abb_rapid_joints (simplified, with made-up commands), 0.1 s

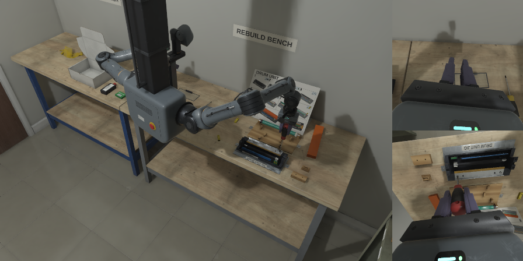R joints -7 130 -3 99 -70 37 93, 392 -551 209, 0 0 -100, -26 97 0, 31. L joints 35 90 -20 136 -64 -24 -50, 485 379 192, 77 0 -64, 0 -100 0, 18. Torso joints 348. Base. Camera -793 -1054 1316, 53 52 -67, 69 -73 -2
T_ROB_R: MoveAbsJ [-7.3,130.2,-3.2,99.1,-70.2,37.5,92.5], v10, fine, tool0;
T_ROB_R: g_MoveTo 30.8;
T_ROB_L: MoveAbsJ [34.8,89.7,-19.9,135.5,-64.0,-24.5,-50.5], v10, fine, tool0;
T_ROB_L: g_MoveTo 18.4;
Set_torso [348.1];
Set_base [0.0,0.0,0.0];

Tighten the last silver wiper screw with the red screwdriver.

T_ROB_R: MoveAbsJ [-7.3,129.5,-2.8,99.8,-70.5,36.4,121.5], v30, fine, tool0;
T_ROB_R: g_MoveTo 21.6;
T_ROB_L: MoveAbsJ [34.8,90.0,-19.9,135.6,-63.9,-24.3,-50.4], v20, fine, tool0;
Set_base [0.2,-0.1,0.0];
